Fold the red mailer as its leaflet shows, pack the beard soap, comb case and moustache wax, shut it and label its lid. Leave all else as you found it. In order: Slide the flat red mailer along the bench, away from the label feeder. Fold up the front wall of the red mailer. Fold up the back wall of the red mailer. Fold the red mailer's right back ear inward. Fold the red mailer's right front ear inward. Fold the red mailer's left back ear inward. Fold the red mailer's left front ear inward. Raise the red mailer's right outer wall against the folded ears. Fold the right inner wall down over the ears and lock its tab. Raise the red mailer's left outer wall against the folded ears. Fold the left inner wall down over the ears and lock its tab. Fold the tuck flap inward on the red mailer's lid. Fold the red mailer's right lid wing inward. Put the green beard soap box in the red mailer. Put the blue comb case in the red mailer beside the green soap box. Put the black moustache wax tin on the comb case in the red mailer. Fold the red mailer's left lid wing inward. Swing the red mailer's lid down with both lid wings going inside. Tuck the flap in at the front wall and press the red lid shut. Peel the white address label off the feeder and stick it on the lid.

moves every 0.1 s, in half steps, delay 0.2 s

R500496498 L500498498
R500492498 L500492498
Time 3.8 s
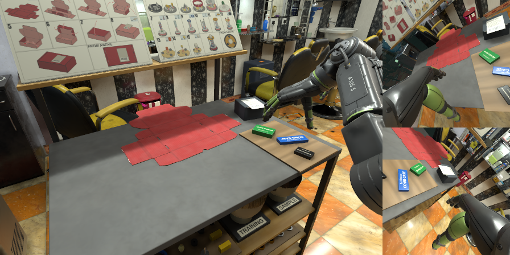C529 R652591462500600500419500559096t515488623i521606624m504606625r487607622l472604602e744559427 L571578393499600500581500441096t515512623i521394624m504394625r487393622l472396602e576559309

R500478496e500484500 L502478496e500482502
R502462496e502466500 L502462496e500464500
R500452496e502456500 L500452496e500454500
R500454496e500458500 L500454496e500456502
R500460498e502462502 L500462498e500460500
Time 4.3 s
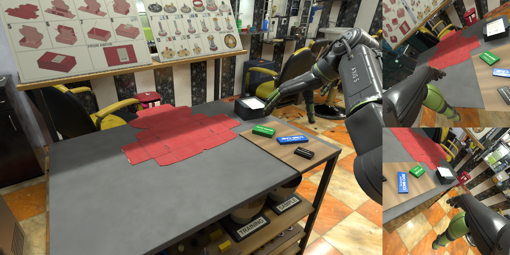C529 R652585462500600500419500559096t515488623i521606624m504606625r487607622l472604602e744555427 L571572393499600499581500441096t515512623i521394624m504394625r487393622l472396602e576555310

R502476498e502476502 L502478498e498474500
hold
hold
hold
hold
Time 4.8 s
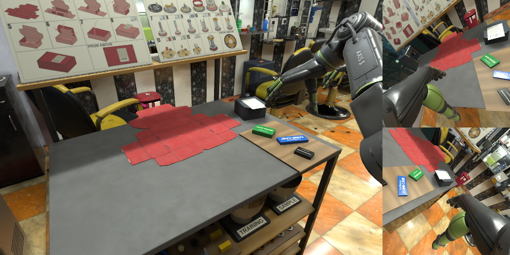C529 R652579461500600500419500559096t515488623i521606624m504606625r487607622l472604602e744547427 L571566394499600499581500441096t515512623i521394624m504394625r487393622l472396602e575546309

hold
B501502499
B504506497
B508513493
B513521489
B517528485
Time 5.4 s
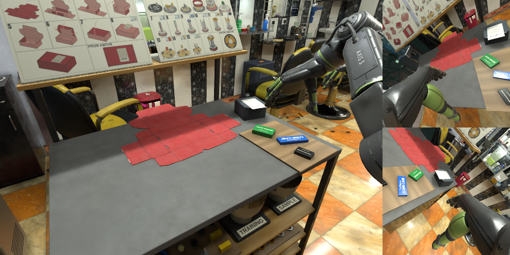C529 R652579461500600500419500559096t515488623i521606624m504606625r487607622l472604602e743547426 L571565394499600499581500441096t515512623i521394624m504394625r487393622l472396602e574546309

B521533482
B525539479
B528544476
B531548474
B533551472
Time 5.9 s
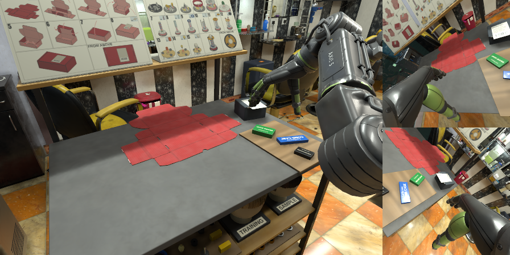C529 R644579456500600500422500563096t515488623i521606624m504606625r487607622l472604602e732546416 L560565393499600500578500437096t515512623i521394624m504394625r487393622l472396602e556547309

B535554470
L498498498 B536557469
B538558468
B538559468
B538559468
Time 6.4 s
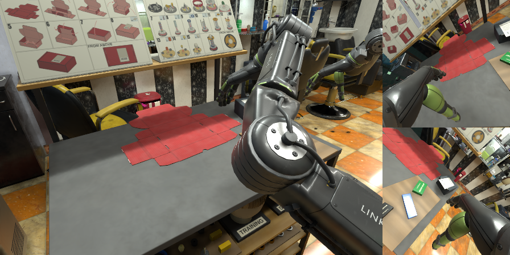C529 R626579448500600500430500572096t515488623i521606624m504606625r487607622l472604602e710547398 L535565395499600500570500428096t515512623i521394624m504394625r487393622l472396602e524546311

B537557469
B536555470
B533552472
B532550473
B529545475
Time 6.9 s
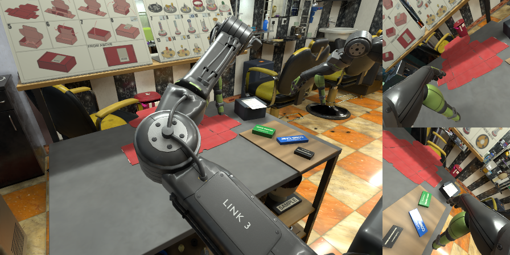C529 R606579441500600500440500580096t515488623i521606624m504606625r487607622l472604602e684547382 L509565400500600500561500420096t515512623i521394624m504394625r487393622l472396602e489546318

B526540478
B522535481
B518529484
B514523487
B510516491
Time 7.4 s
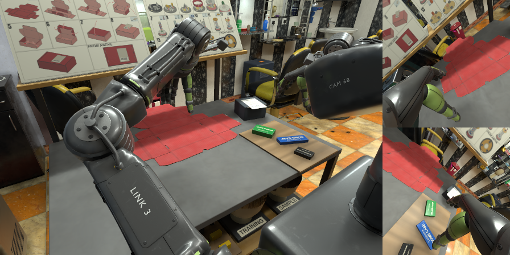C529 R592579438500600500447500585096t515488623i521606624m504606625r487607622l472604602e663547372 L491565405499600500554500416096t515512623i521394624m504394625r487393622l472396602e463546326

B506509495
hold
hold
hold
hold
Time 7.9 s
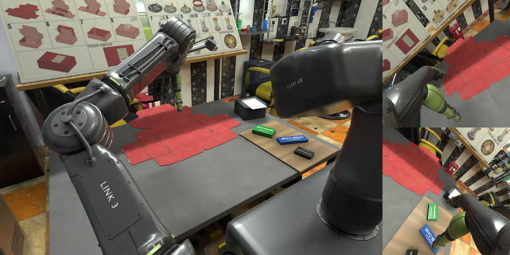C529 R586579437500600500450500586096t515488623i521606624m504606625r487607622l472604602e657547369 L484565407499600500551500414096t515512623i521394624m504394625r487393622l472396602e455546329

hold
hold
hold
hold
hold
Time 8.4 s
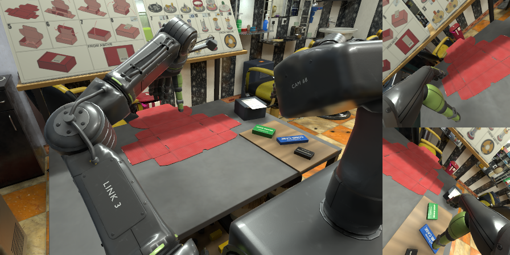C529 R587579437500600500450500586096t515488623i521606624m504606625r487607622l472604602e656547369 L485565407499600500551500414096t515512623i521394624m504394625r487393622l472396602e455546329

hold
R506498499
R514498503500502502500
R525498505503502506500e516522494
R531502509503502508500e519528492
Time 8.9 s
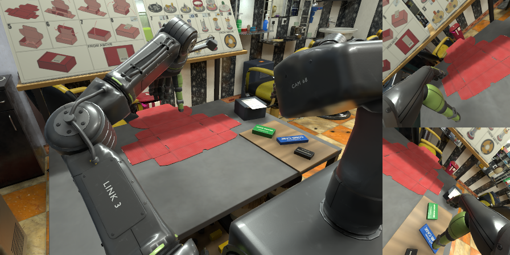C529 R587579437500600500450500586096t515488623i521606624m504606625r487607622l472604602e657547369 L485565407499600500551500414096t515512623i521394624m504394625r487393622l472396602e455546329

R535506512503502508500e519536494
R538510514501500508500e520542496
R538514514501500510500e520550498
R534520515501498512500e520560500
R528526517503494512500e515566507
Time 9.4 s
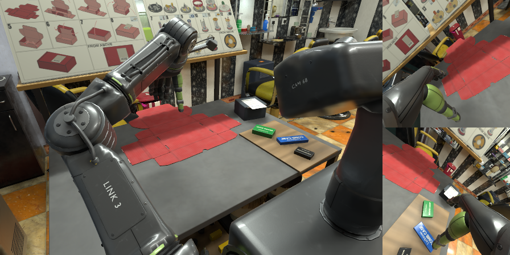C529 R596581441493600502451495587096t515488623i521606624m504606625r487607622l472604602e662556367 L485565407499600500551500414096t515512623i521394624m504394625r487393622l472396602e455546329

R516530518503492510500e507566513
R500534520501490510500e498568524
R484534522503486510500e489566533
R470532523505482510500e482564536
R456528523505478508500e474560545
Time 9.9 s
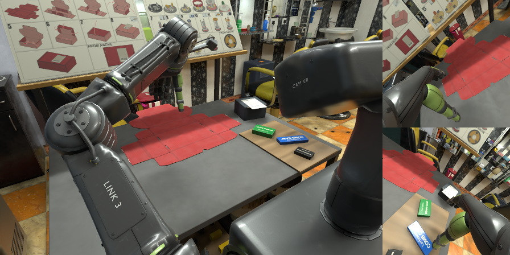C529 R601587446483598502448489585096t515488623i521606624m504606625r487607622l472604602e665574370 L485565407499600500551500414096t515512623i521394624m504394625r487393622l472396602e455546329

R440520522506476503500e467544548
R426512520510474501500e457532553
R419504514512472501500e453530551 L498498496
R415496511512472499500e449516551
R414490509514472495500e449506548
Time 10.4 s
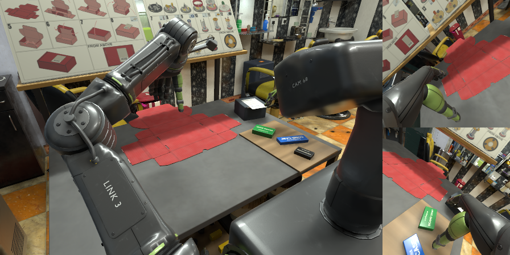C529 R587596453476597503431481570096t515488623i521606624m504606625r487607622l472604602e656588382 L485566408499600500551500414096t515512623i521394624m504394625r487393622l472396602e455546329

R416482505516472494500e448496546
R420478502515474492500e448490542
R428474499517478492500e453484535
R435474497515482492500e459484528
R447476493513484493500e466484522
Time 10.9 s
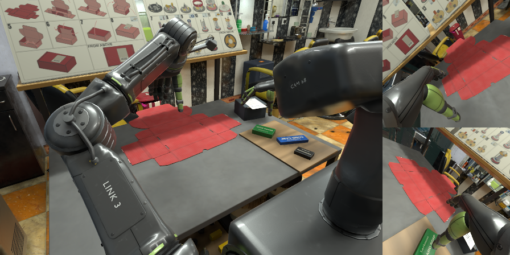C529 R566594456478597508416477549096t515488623i521606624m504606625r487607622l472604602e641589395 L485565407499600500551500414096t515512623i521394624m504394625r487393622l472396602e455546329

R457480494512486495500e472486517
R467482495510490497500e479488512
R479488496506494497500e487492507
R489492495e492492505
Re500496500
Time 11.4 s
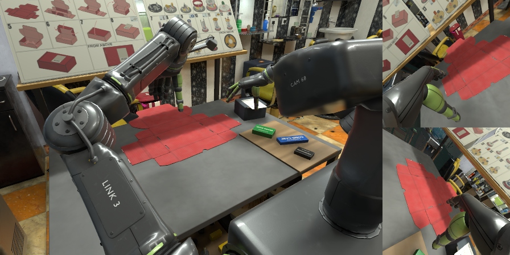C529 R552588455482597517408478532096t515488623i521606624m504606625r487607622l472604602e632584401 L485565407499600500551500414096t515512623i521394624m504394625r487393622l472396602e455546329

R500498496502500500500
hold
R500498498500500500500
R496502502498502500500 L487508509504502502500
R489514511498506502500 L460528538515504505500
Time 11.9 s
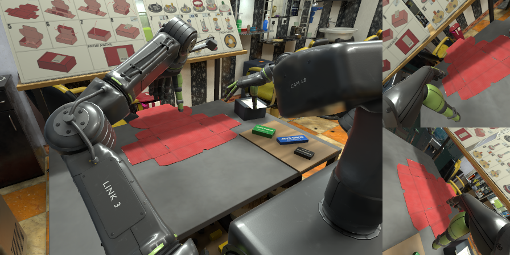C529 R550587455483597519407478530096t515488623i521606624m504606625r487607622l472604602e632584401 L485565407499600500551500414096t515512623i521394624m504394625r487393622l472396602e455546329

R484526520498510504500 L440546560521504508500
R482530524499512506500 L432552565523504510500
R484528524499512506500 L434552565523506510500
R484526522498512504500 L434550565525506511500e478544498
R484526520498510504500 L434550565525506511500e482542500
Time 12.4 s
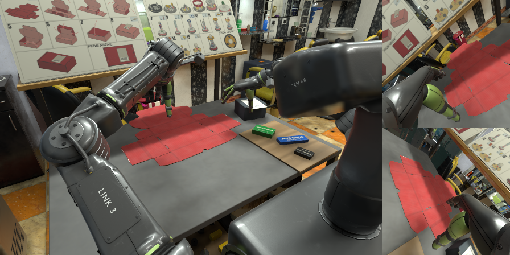C529 R547592459481597518410476536096t515488623i521606624m504606625r487607622l472604602e630586402 L474574419494599512547514413096t515512623i521394624m504394625r487393622l472396602e450554329

R484526520498510504500 L434550565525506509500e489544507
R484528522499512506500 L433552567525504509500
R484526524499512506500 L433552567525504509500
R484526522498512504500 L434552565525506509500
R484526522498512504500 L434552565525506509500
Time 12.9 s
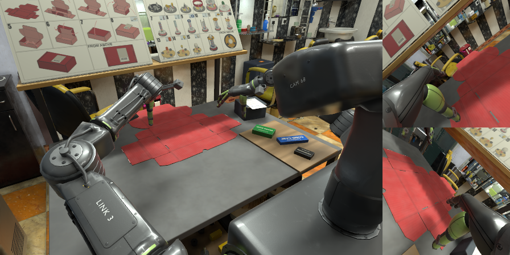C529 R542601466479596518416472546096t515488623i521606624m504606625r487607622l472604602e627589403 L455588438485593534540537416096t515512623i521394624m504394625r487393622l472396602e446567330

R484526522499510506500 L433552567525506511500
R484528522499510506500 L435550569525506511500
R488522517498510504500 L447540554521504508500
R492508505 L474520525513502505500
hold
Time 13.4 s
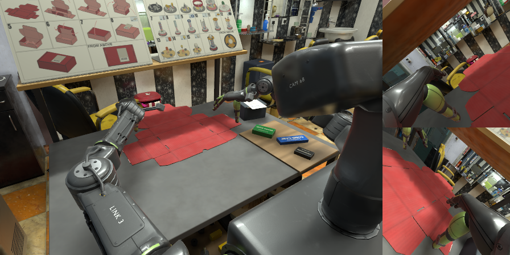C529 R538608472476595518422470554096t515488623i521606624m504606625r487607622l472604602e623593404 L438602455479583551531555423096t515512623i521394624m504394625r487393622l472396602e451581336

R499496494 L500494496
hold
hold
hold
hold
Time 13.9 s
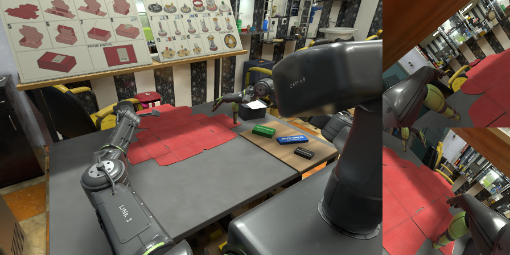C529 R537610474475595518424469557096t515488623i521606624m504606625r487607622l472604602e622593404 L433606461478579558528562426096t515512623i521394624m504394625r487393622l472396602e454584339

R499494494 L499496492
hold
L499496494
R498496498
hold
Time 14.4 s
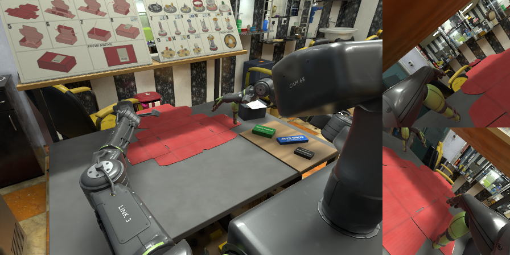C529 R537610474475595518424469557096t515488623i521606624m504606625r487607622l472604602e622593404 L433605461478579558528562427096t515512623i521394624m504394625r487393622l472396602e454584338

R500498498 L502500496
R500508498 L500512496
R502522498 L498528498e509512505
R502528498 L498536500e511512507
R502528498 L498538498
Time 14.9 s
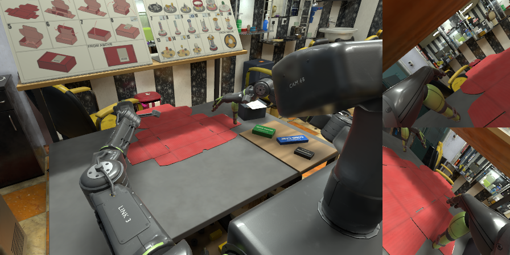C529 R537611474475595518424469557096t515488623i521606624m504606625r487607622l472604602e622594404 L433607461478579558528562426096t515512623i521394624m504394625r487393622l472396602e454585338

R500528498 L498534496
R498524498 L500528496
R492514497 L508516495
R486512497 L514512497
R478510500 L518510500t502504499
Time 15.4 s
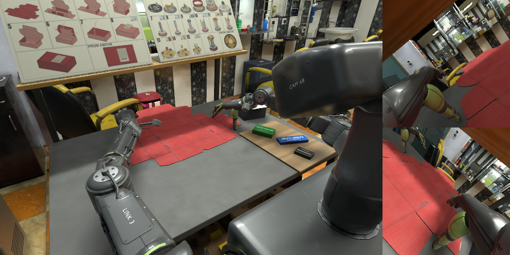C529 R537618474475595518424469557096t515488623i521606624m504606625r487607622l472604602e623597403 L433615461478579558528562427096t515512623i521394624m504394625r487393622l472396602e455589339

R476510498t504502501 L520510500500500498500t504506499
R477508492t505505502 L506510495496498496500t506507498
R474508483t507507503 L489512491491498495500t507509498
R462508468500500500500t508509504 L470512481491500495500t507511497
R449508451t509509504 L451512469490500497500t505513496
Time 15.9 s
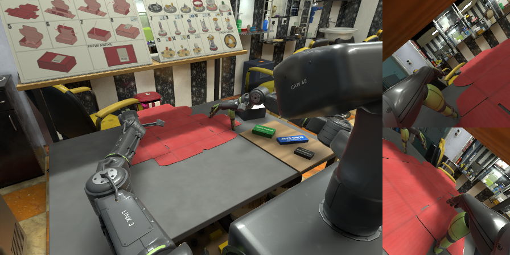C529 R533618474476595518423470557096t510482620i521606624m504606625r487607622l472604602e619597404 L436616460478580556529560425096t511505625i521394624m504394625r487393622l472396602e455589339

R440508444t511509504e492504501 L438512460490500497500t501514495
R438508442t513510504 L440512460492502497500t497514495
R438508442t515510504 L442512460494502499500t496513495
R438508442t515510504 L444512462496502500500t496510496
R447508451t517510504 L453512469496502500500t496509496
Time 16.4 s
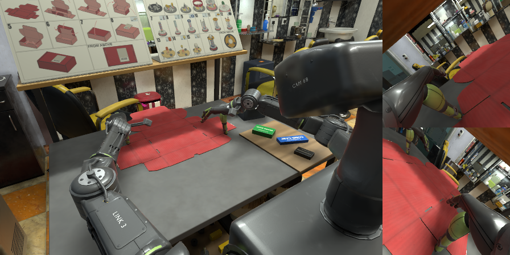C529 R522619463478596518423471557096t509485621i521606624m504606625r487607622l472604602e616597405 L425617453482585549531552420096t520511623i521394624m504394625r487393622l472396602e449586334

R458508462498500502500t517510504 L465512475t496507497e484496484
R473508477t517510504 L480512486498500500500
R485508488500500504500t516510503 L491512493t498505498
Rt515511503 Lt500504498
Lt501504499
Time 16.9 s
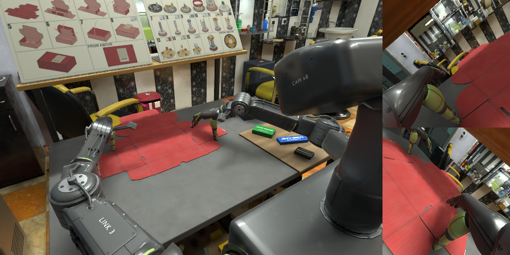C529 R512619453478596517422472556096t514486622i521606624m504606625r487607622l472604602e611598406 L415617446483587546530549418096t514516622i521394624m504394625r487393622l472396602e443584329

Lt501503499
Lt502503499 B492502499
Rt514511503 Lt502503499 B478506497
Lt503503499 B466510495
B463511494
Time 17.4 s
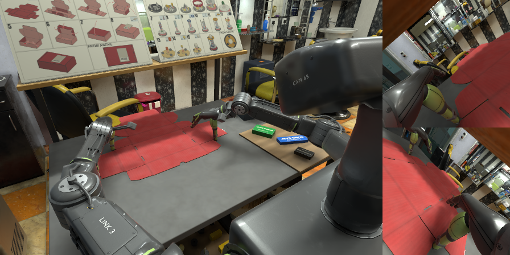C529 R512619453478596517422472556096t515488623i521606624m504606625r487607622l472604602e612597405 L415617445484587546530549418096t513514622i521394624m504394625r487393622l472396602e443584327

Rt513502500 Lt507512497 B470508495
Rt509501500 Lt509511497 B486503497
Rt506500500 Lt511509497
Rt504500500 Lt512508498
Rt501502500 Lt514505499
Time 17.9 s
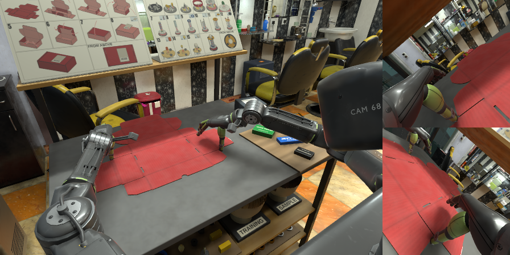C529 R519618435478596518423471557096t523493625i521606624m504606625r487607622l472604602e617598388 L421617429483587547528550418096t509512623i521394624m504394625r487393622l472396602e448585313

Rt500505501 Lt516500501
Rt498506502 Lt518498502
Rt494507502 Lt519498502
Rt493507502 Lt519497502
Rt492507502 Lt520496502
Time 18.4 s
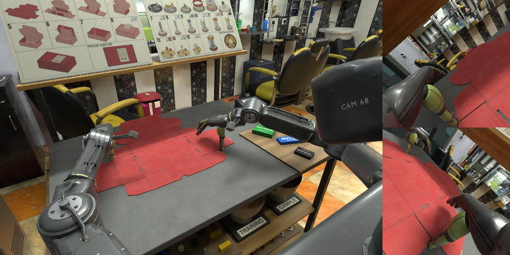C529 R518618437478596517423472558096t525486622i521606624m504606625r487607622l472604602e617598389 L420617431483588545528548417096t509518620i521394624m504394625r487393622l472396602e447584314

Rt491507502 Lt519496502
R502500502500500500500t492507502 L502500502500500500500t519495502
Rt493507502 Lt519495502
Rt496506502
hold
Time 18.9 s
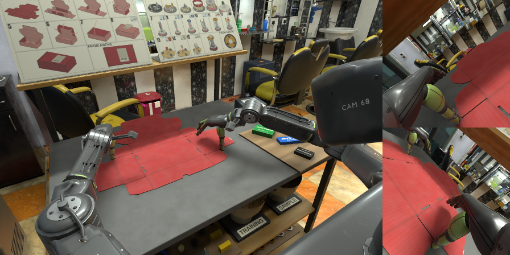C529 R518619437478596516423473558096t515488623i521606624m504606625r487607622l472604602e617598389 L420617430484588544527547416096t517514623i521394624m504394625r487393622l472396602e447583314

Rt501505502 Lt511498500
Rt503504502 Lt506499500
Rt505504502 Lt504500500
R501504486502498502500t506503502 L511504491500498498500t502500500
R505510469502496504500t507503501 L518512478498498496500t503501499
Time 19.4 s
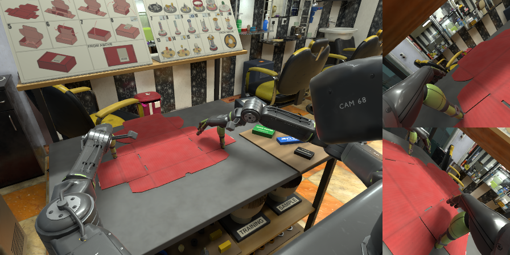C529 R518619437478596516423472558096t510490623i521606624m504606625r487607622l472604602e617598389 L420617430483588545527548416096t524511624i521394624m504394625r487393622l472396602e447583313

R515512448500494502500t508502501 L526516461495502494500t504504499
R525514433498492500500t511498501 L539516446491508495500t502509497
R531516426498490500500t513495500 L546514437489514495500t502515496
R532514424498490502500t514493499 L550514435487518495500t502519495
R532514424498488502500t514492498 L550514437488522497500t503521494e469490449
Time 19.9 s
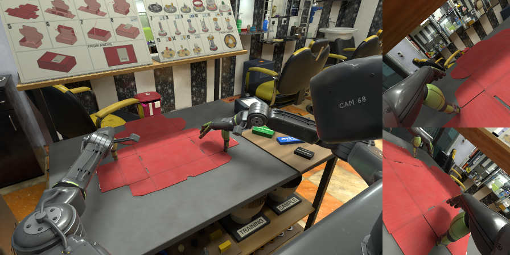C529 R522618428477596517421471554095t508496624i521606624m504606625r487607622l472604602e624598387 L425619423486590542526544414090t519499626i521394624m504394625r487393622l472396602e441583306

R532514424498486502500t514491498e554496476 L552516434490524497500t504520493e473490451
R531514426498484500500t512491498 L550516437490526497500t505519493
R529514429498484500500t512491497 L550516439492528497500t507518493
R527514433498484502500t509493498 L548516441492528499500
R526512437498484502500t508494498 L544514443492528499500t508511496
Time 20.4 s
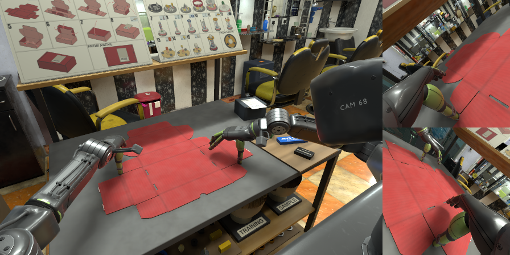C529 R531619410475596514414472543096t516490624i521606624m504606625r487607622l472604602e637597382 L438619407496593536508536407096t514511623i521394624m504394625r487393622l472396602e433580292

R526512439498484502500t505496499 L543514445494528499500t508508497
R524512441498482502500 L541512450496528498500
R523512445498482502500t503497499 L541512450496528500500t507503499e491506473
R523510447500484502500 L539512452496528500500t506501500e491502471
R520510456500486502500t503498499 L534512458498524498500t506500500
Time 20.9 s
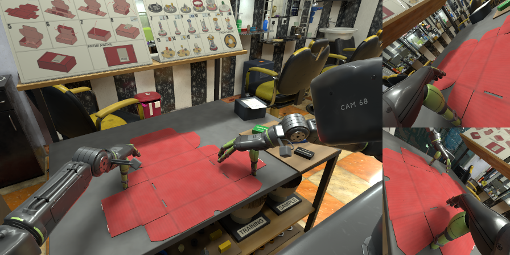C529 R538619394474596508408473529096t519486623i521606624m504606625r487607622l472604602e647595377 L449620394505595530484530406096t516520620i521394624m504394625r487393622l472396602e429581282

R515510466500490502500t503498500 L525510467498518498500t506499500
R508510479498494504500t503498500 L516510480498510498500t507500500
R505510489 L509510489500504498500t507499500
Rt504499500 L505510493t508499501
Lt508498501
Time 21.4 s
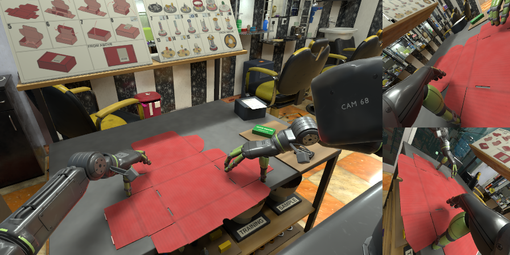C529 R542619385474596505405473518096t516486622i521606624m504606625r487607622l472604602e652592373 L456621385509596525466527410096t514516621i521394624m504394625r487393622l472396602e428581278

Rt503500500 Lt509497501
R502510496t502500500 Lt507492503i500502501m500502500r500502500l500502501
R502496496 L506494497t503492502i500505501m500505500r500505500l500503502
R502476496t502501500 L506474497t501493502r500505500
R531474493500492504500 L526462503500498500500t500493502i500502501m500501500r500504500l500502501
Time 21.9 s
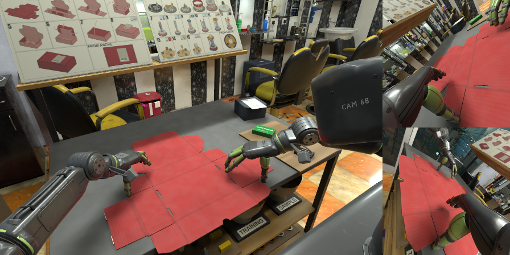C529 R542619385474596505405473518096t516486622i521606624m504606625r487607622l472604602e652592373 L456621385509596525465527410096t514514622i521395624m504394625r487394622l472396602e428581278

R573496486502478502500t499501501 L555464508494498503500t499499500m500502500
R597512482500470502500t497501501 L582482514488500505500i500501500
R601516482500468502500 L594498518486502505500e525472566
R599516484500468502500 L597508520486502505500e531470571
R597516484500468502500 L593510521486500505500
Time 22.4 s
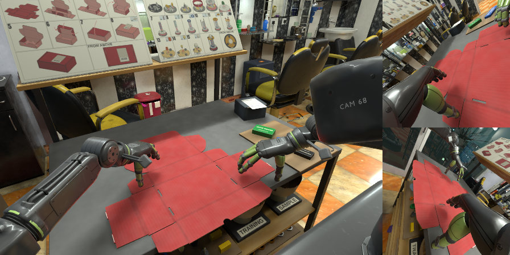C529 R552617383473596502404473508096t517487623i521606624m504606625r487607622l472604602e663585362 L464615386508597522465523409093t515506625i521398626m504398625r488399622l472399604e430577284

R599516482498468502500 L592510519486500505500
R598516480498468502500 L592510519486500505500
R596516480500468500500 L594510518486502505500
R596516480500468500500 L594510518486502505500e562482572
R567512483498476500500 L564506512490500505500e547484549
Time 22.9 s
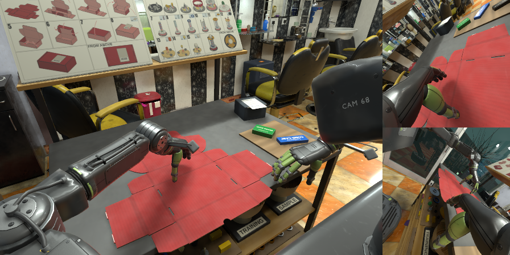C529 R579622379472596494406471480096t515488623i521606624m504606625r487607622l472604602e674572344 L490617392503600508464509407092t515507624i521400625m504400625r488399622l472399604e440571304

R527504491 L524502504e522492522
hold
hold
hold
hold
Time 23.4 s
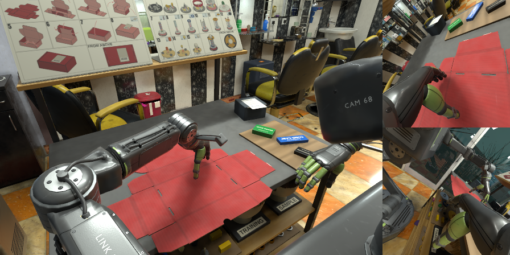C529 R596626376472595488412470462096t515488623i521606624m504606625r487607622l472604602e676569339 L507619396500600500463499407092t515507624i521400625m504400625r488399622l472399604e449568314

R502500498
R502500500
R500500500 L498498498
hold
hold
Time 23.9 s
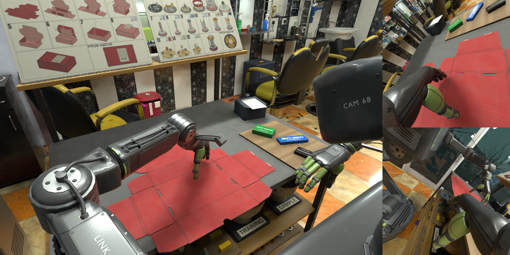C529 R596626376473595488412470462096t515488623i521606624m504606625r487607622l472604602e676569339 L507619396500600500463500407092t515507624i521400625m504400625r488399622l472399604e449568314

hold
Rt509505502i500504498m500501500
Rt538527500i501512494m500511498r500505499l500501500
Rt558558486i504528483m500527493r498515494l497504497
Rt550583466i505536474m500535486r497524488l493511491
Rt510589452i505530476m500530483r496526484l490517485
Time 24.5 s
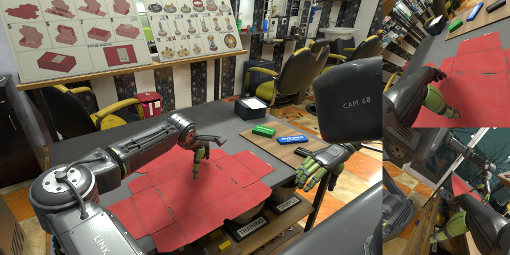C529 R596626376473595488412470462096t527494625i521607624m504609625r487608621l472604602e676569339 L506619396500600500463500407092t515507624i521400625m504400625r488399622l472399604e449568314

Rt483565462i503514486l491514487
Rt477534480m501510491r498510492
Rt490509495i500501499m501506494r499509491l497504495
Rt494503499m500505496l498504496
R497530494m500503497 L502508498500502500500
